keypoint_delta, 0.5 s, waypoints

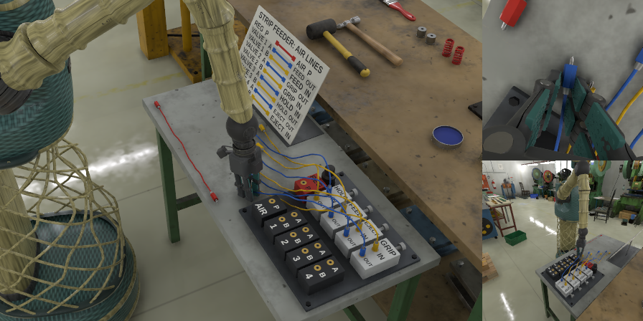R 27 1288 1235, 8 99 -8, 65 1 76, 17. Base. Camera 2052, 0 69 73, 100 0 0

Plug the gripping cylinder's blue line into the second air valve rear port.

R500492500511501512489500486 B500500500
